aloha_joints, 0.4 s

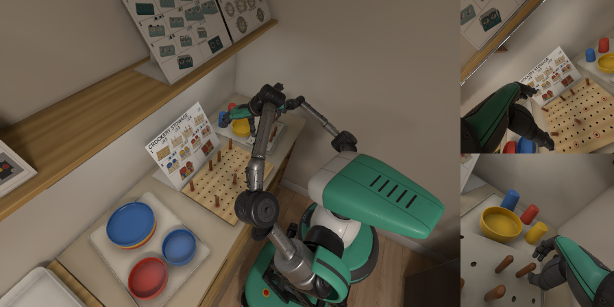R joints 31 74 -7 77 73 -59 -2, 545 -597 993, 13 -2 -99, 98 -16 13, 32, tips 15 24 125, 23 71 126, 6 70 125, -10 40 66, -21 39 59. L joints 137 5 -80 65 -91 101 -121, 485 -58 1326, 0 0 -100, -100 0 0, 96, tips 15 12 123, 21 -106 124, 4 -106 125, -13 -107 122, -28 -104 102. Torso joints 247. Base. Camera 190 495 1895, 34 -56 -75, -83 -55 4
[2.395, 0.091, -1.398, 1.126, -1.596, 1.759, -2.106, 1.00, 0.015, 0.012, 0.123, 0.021, -0.106, 0.124, 0.004, -0.106, 0.125, -0.013, -0.107, 0.122, -0.028, -0.104, 0.102, 0.549, 1.297, -0.123, 1.338, 1.275, -1.034, -0.036, 0.33, 0.015, 0.024, 0.125, 0.023, 0.071, 0.126, 0.006, 0.070, 0.125, -0.010, 0.040, 0.066, -0.021, 0.039, 0.059, 0.247, 0.000, 0.000, 0.000]

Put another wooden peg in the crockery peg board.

[2.395, 0.092, -1.398, 1.127, -1.596, 1.759, -2.106, 1.00, 0.015, 0.012, 0.123, 0.021, -0.106, 0.124, 0.004, -0.106, 0.125, -0.013, -0.107, 0.122, -0.028, -0.104, 0.102, 0.476, 1.282, -0.113, 1.338, 1.272, -0.967, -0.034, 0.18, 0.015, 0.031, 0.124, 0.023, 0.066, 0.125, 0.006, 0.065, 0.125, -0.010, 0.040, 0.066, -0.022, 0.039, 0.060, 0.247, 0.000, 0.000, 0.000]
